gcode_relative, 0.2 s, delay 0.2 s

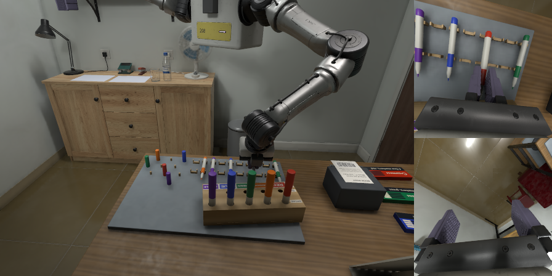R 565 -312 1305, 0 0 -100, 0 100 0, 94. L 366 449 863, -35 -28 -90, -65 76 2, 11. Camera 911 791 1279, -62 -63 -47, -71 70 0

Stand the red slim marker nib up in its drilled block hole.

T2 G91 G1 X3.4 Y10.5 Z12.8 A5.9 B-5.8 C-0.1 S8.8
